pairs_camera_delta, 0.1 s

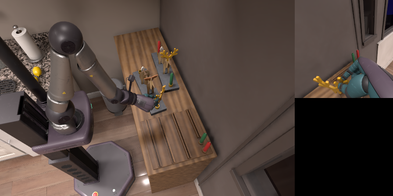R 47 2 1019, 50 -15 85, 78 51 -37, 0, tips 15 37 124, 16 54 126, 6 45 63, -10 43 55, -22 42 50. Base. Camera 1142, -4 -54 -84

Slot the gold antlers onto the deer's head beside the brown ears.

position x=-16 y=-45 z=+4 rotation rx=+0.8 ry=+5.1 rz=+7.9 grip=+1 thumb thumb_x=+1 thumb_y=+9 thumb_z=-3 index index_x=+1 index_y=-10 index_z=-3 middle middle_x=+0 middle_y=+0 middle_z=+0 ring ring_x=+0 ring_y=-1 ring_z=+0 little little_x=+0 little_y=+0 little_z=+0 | base forward=+0 left=+0 turn_left=+0.0
